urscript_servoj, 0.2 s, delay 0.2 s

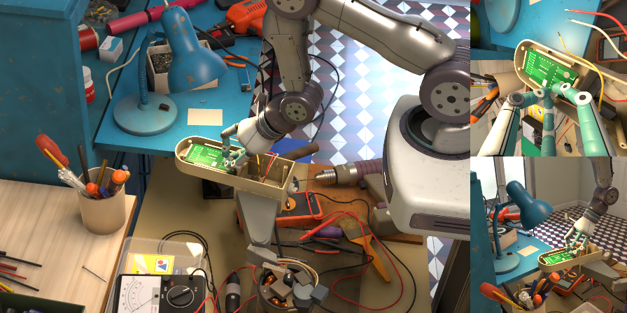R joints 15 64 133 -53 -171, 428 -95 50, 57 -15 -81, -73 35 -58, 6, tips 0 -5 120, 11 7 123, -9 5 123. Torso joints 686. Camera 310 1024 1103, 7 -73 -68, -99 -13 4
servoj([0.2533, 1.1088, 2.3202, -0.9165, -2.9829])
rq_move(243)
set_thumb([0.000, -0.005, 0.120])
set_index([0.011, 0.007, 0.123])
set_middle([-0.009, 0.005, 0.123])
set_torso([0.686])

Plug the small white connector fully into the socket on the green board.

servoj([0.2654, 1.0063, 1.8612, 0.2333, -2.9762])
rq_move(255)
set_index([0.002, 0.001, 0.119])
set_middle([0.000, 0.000, 0.118])
